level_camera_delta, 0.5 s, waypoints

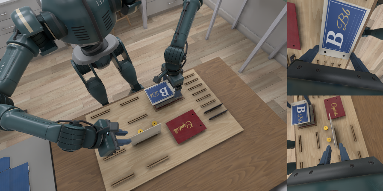R -112 567 149, 53 82 19, 42 -6 -91, 26. L 81 628 405, 1 100 0, -42 1 91, 99. Base. Camera 700, -7 86 50, 100 8 0

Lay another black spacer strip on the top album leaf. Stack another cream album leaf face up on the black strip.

R500500500 L517501506500500500495 B500500500
